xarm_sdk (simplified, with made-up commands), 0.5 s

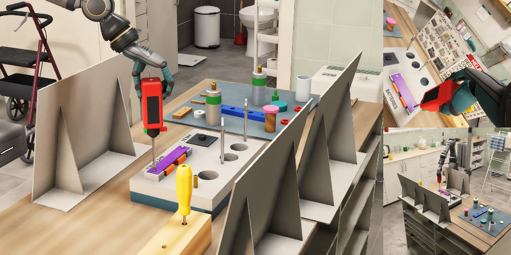R 520 225 268, -1 0 -100, 96 28 -1, 34, tips 2 15 103, 21 60 105, 7 64 105. Base. Camera 1146 -790 689, -43 82 -39, 89 46 -1
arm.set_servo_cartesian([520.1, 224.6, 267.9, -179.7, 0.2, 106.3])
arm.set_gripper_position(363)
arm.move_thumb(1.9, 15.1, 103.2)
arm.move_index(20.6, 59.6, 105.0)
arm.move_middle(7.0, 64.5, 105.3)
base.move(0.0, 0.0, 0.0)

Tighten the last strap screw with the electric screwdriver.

arm.set_servo_cartesian([520.7, 223.5, 278.8, -179.2, 0.2, 105.2])
arm.set_gripper_position(216)
arm.move_thumb(25.4, 50.0, 91.3)
arm.move_index(17.9, 45.9, 101.1)
arm.move_middle(4.4, 45.5, 99.3)
base.move(0.0, 0.2, 0.0)
